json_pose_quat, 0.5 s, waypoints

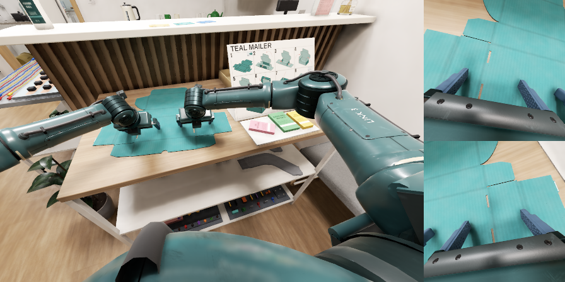R 625 -122 838, 58 -8 -81, -14 -99 0, 110. L 656 87 839, 60 -8 -80, -14 -99 0, 110. Base. Head -18 44. Camera 106 -25 1238, 68 -22 -69, -31 -95 0
{"right": {"position": [0.625, -0.122, 0.838], "rotation": [0.021, 0.950, -0.066, 0.306], "gripper": 0.110}, "left": {"position": [0.656, 0.087, 0.839], "rotation": [0.022, 0.945, -0.066, 0.319], "gripper": 0.110}, "base": [0.000, 0.000, 0.000], "head": [-0.315, 0.769]}

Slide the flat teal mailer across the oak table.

{"right": {"position": [0.570, -0.125, 0.830], "rotation": [0.001, 0.954, -0.004, 0.299]}, "left": {"position": [0.572, 0.088, 0.829], "rotation": [0.002, 0.952, -0.005, 0.307]}, "head": [-0.304, 0.763]}
